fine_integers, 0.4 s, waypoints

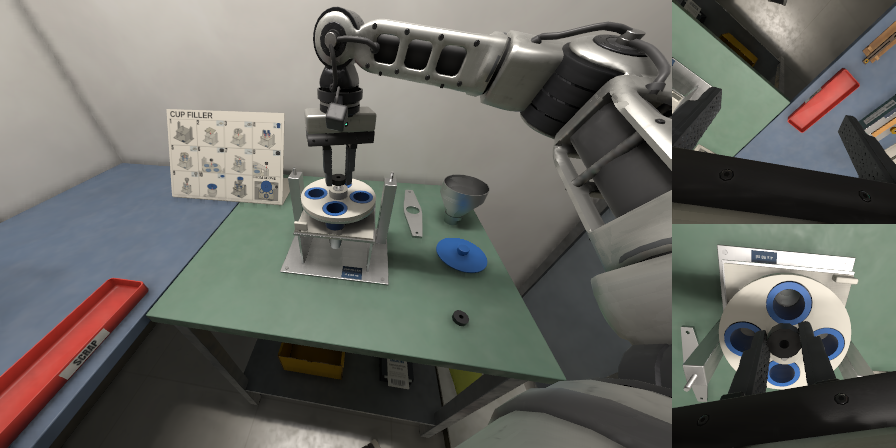R 482 -181 246, 0 1 -100, 21 98 1, 28. L 288 184 475, 0 0 -100, 0 100 0, 110. Base. Head -22 40. Camera 119 -31 458, 71 -28 -64, -37 -93 0
48221,-18099,24592,3275,31208,115,2781,28752,18412,47499,-5,31414,0,11000,0,0,0,-3781,6974

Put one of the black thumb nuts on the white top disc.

51766,-19763,24548,-4770,30970,17,2185,28739,18415,47496,-6,31417,-1,11000,1,2,4,-3789,6974
